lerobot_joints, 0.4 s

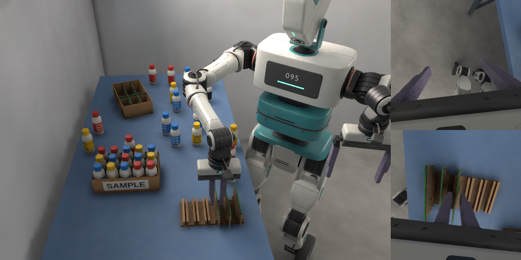R joints 89 9 -92 62 -90 88 14, 558 -44 63, 0 0 -100, 62 -78 0, 20. L joints 143 64 -126 119 115 -92 74, 360 300 213, 0 0 -100, 42 -91 0, 128. Torso joints 366. Base. Camera 1226 332 919, -66 -46 -60, -57 82 0
{"right_j1.pos": 88.7, "right_j2.pos": 9.1, "right_j3.pos": -91.6, "right_j4.pos": 61.7, "right_j5.pos": -90.4, "right_j6.pos": 87.6, "right_j7.pos": 14.2, "right_grip.pos": 16, "left_j1.pos": 143.2, "left_j2.pos": 64.3, "left_j3.pos": -125.7, "left_j4.pos": 119.5, "left_j5.pos": 114.8, "left_j6.pos": -91.9, "left_j7.pos": 73.7, "left_grip.pos": 100, "t1.pos": 366.5, "forward.pos": 0.0, "left.pos": 0.0, "turn_left.pos": 0.0}

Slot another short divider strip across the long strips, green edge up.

{"right_j1.pos": 88.7, "right_j2.pos": 9.1, "right_j3.pos": -91.6, "right_j4.pos": 61.7, "right_j5.pos": -90.4, "right_j6.pos": 87.7, "right_j7.pos": 14.2, "right_grip.pos": 0, "left_j1.pos": 143.2, "left_j2.pos": 64.3, "left_j3.pos": -125.7, "left_j4.pos": 119.5, "left_j5.pos": 114.8, "left_j6.pos": -91.9, "left_j7.pos": 73.7, "left_grip.pos": 100, "t1.pos": 366.5, "forward.pos": 0.0, "left.pos": 0.0, "turn_left.pos": 0.0}
